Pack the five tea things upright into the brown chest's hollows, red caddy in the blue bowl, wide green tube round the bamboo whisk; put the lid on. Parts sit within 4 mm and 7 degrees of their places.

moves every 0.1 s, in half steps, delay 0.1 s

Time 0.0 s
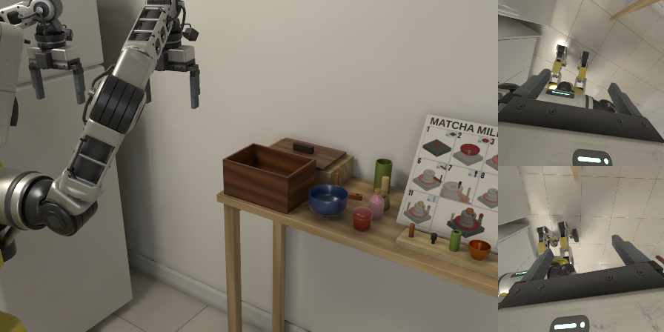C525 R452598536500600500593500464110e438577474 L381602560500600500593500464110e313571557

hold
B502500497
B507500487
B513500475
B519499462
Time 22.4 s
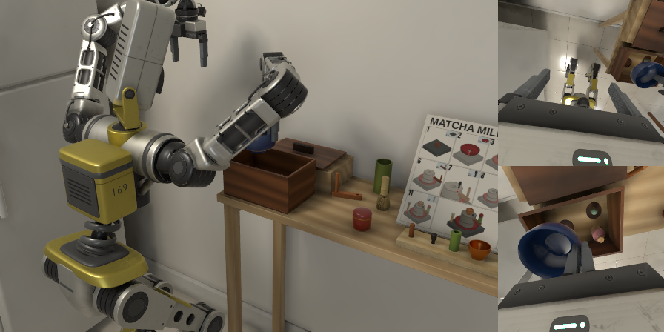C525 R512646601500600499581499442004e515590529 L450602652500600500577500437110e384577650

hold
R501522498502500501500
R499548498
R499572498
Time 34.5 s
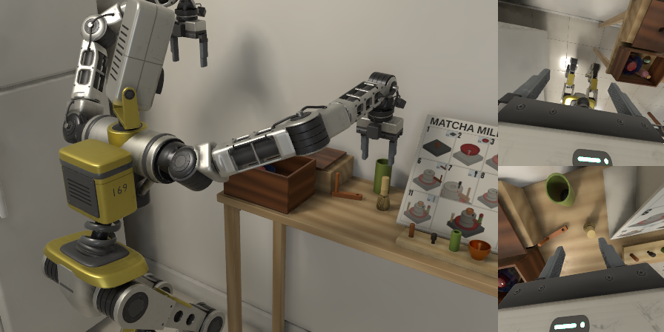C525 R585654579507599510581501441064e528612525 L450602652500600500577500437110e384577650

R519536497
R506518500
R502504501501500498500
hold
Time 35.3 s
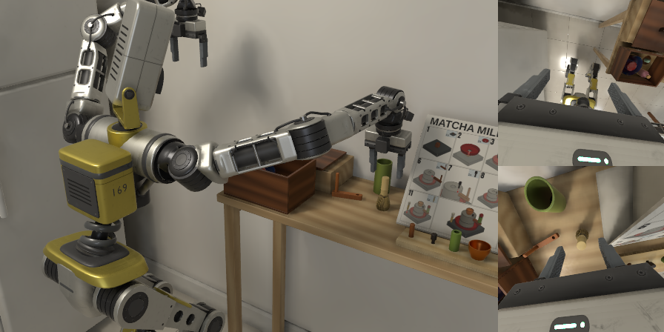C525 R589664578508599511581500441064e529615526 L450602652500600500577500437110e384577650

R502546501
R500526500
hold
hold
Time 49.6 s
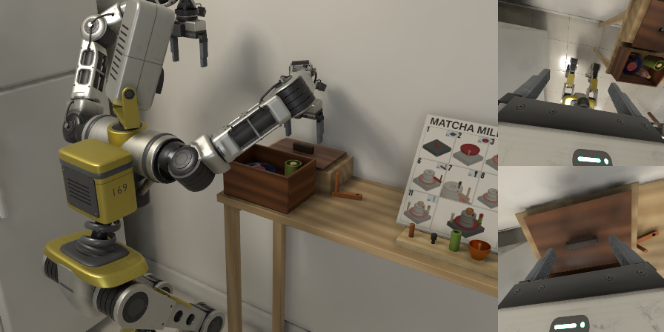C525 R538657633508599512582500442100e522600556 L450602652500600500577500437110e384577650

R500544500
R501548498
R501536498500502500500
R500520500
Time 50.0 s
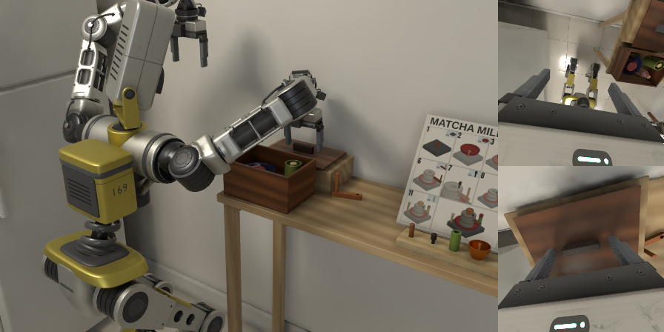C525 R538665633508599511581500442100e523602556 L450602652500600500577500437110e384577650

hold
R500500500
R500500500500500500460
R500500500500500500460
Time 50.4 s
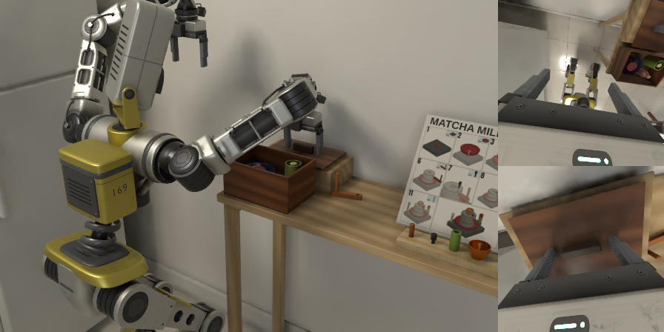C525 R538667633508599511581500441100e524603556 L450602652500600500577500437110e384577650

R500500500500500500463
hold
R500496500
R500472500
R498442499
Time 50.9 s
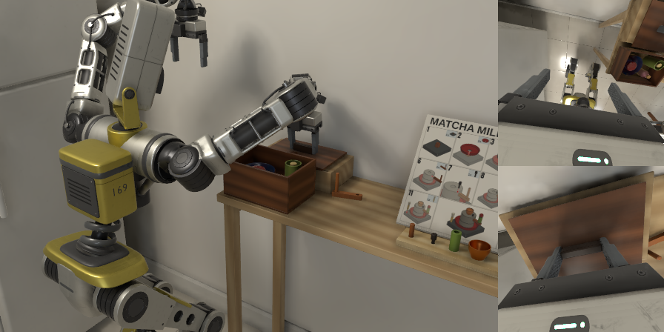C525 R538667633508599511581500441070e524603556 L450602652500600500577500437110e384577650

R491418493
R483412481
R462440456e498486454
R442476434e511504430
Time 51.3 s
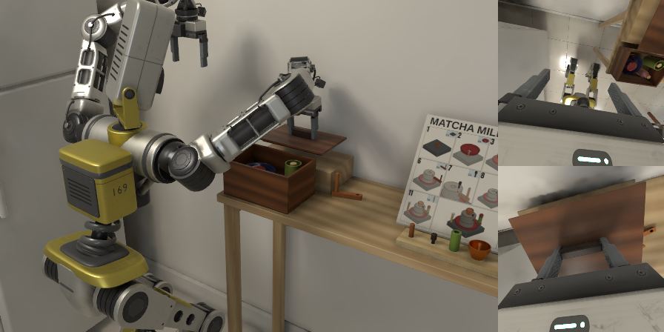C525 R536652631508599511581500441070e521597553 L450602652500600500577500437110e384577650

R434498425e511508424
R432504425
R430508424
R433510427
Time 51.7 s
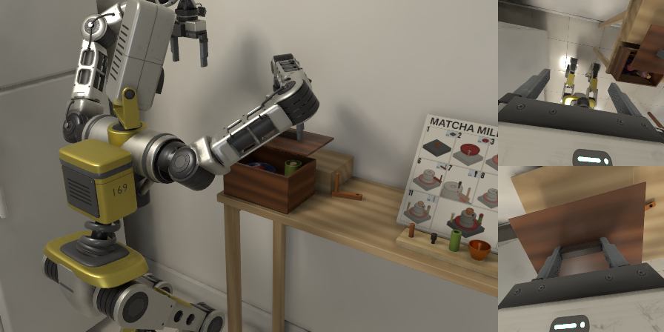C525 R523649616509599512581500441070e523598538 L450602652500600500577500437110e384577650

R446508441
R462506458
R481504478
R494502492
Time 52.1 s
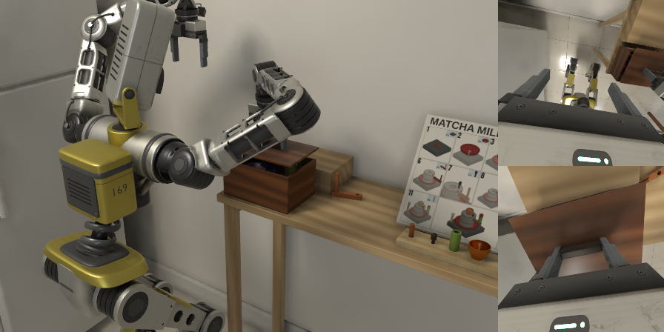C525 R511651603509599511581500441070e522599527 L450602652500600500577500437110e384577650

hold
hold
R499514502
R498528501
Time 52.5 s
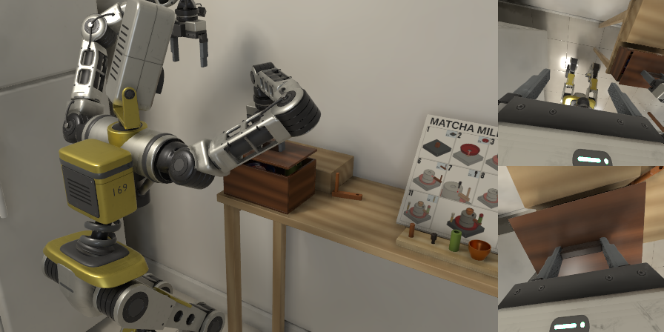C525 R510651602508599511581500441070e522600526 L450602652500600500577500437110e384577650

R498530501
R500522500
R500512500
hold
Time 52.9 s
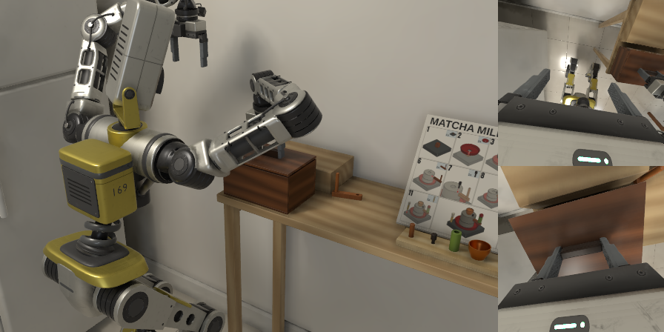C525 R510657603508599511581500441070e523601526 L450602652500600500577500437110e384577650

hold
R500504500500500500518
hold
R500502500
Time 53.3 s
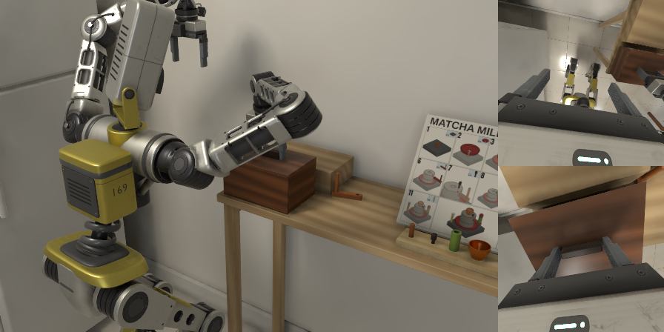C525 R510658603508599511581500441088e523601526 L450602652500600500577500437110e384577650

hold
R500482500
R500454500
R494430492
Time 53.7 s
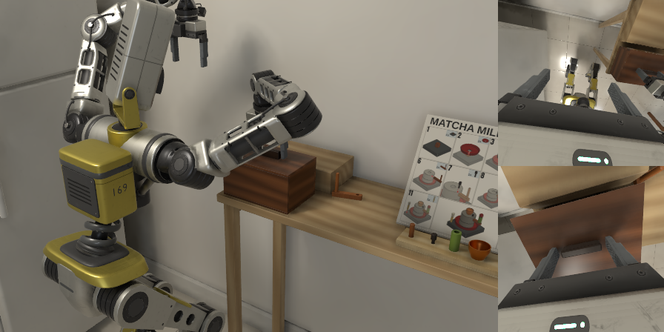C525 R510655603508599511581500441088e522601526 L450602652500600500577500437110e384577650

R482416476
R475424464
R473446461
R481472472
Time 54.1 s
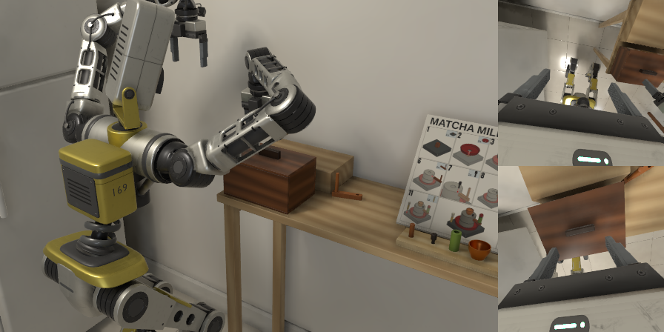C525 R506639597508599512581500441088e518597522 L450602652500600500577500437110e384577650

R491490487
R499498498
hold
hold
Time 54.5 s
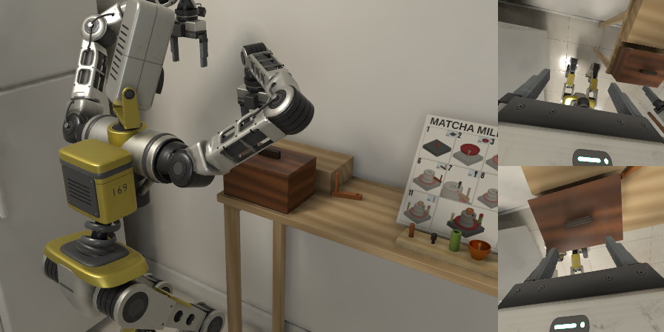C525 R504637594508599511581500441088e517596519 L450602652500600500577500437110e384577650

hold
hold
hold
hold
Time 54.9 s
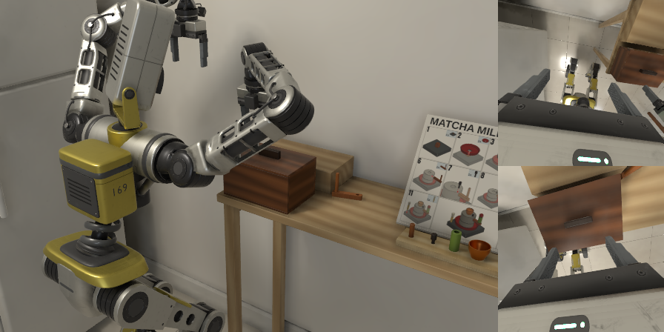C525 R504637594508599511581500441088e517596520 L450602652500600500577500437110e384577650

hold
hold
hold
hold
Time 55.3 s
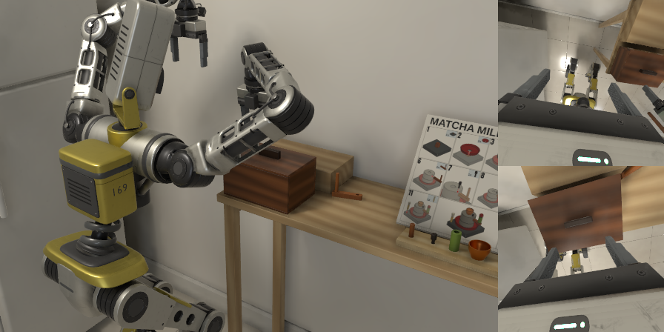C525 R504637594508599511581500441088e517596520 L450602652500600500577500437110e384577650

done
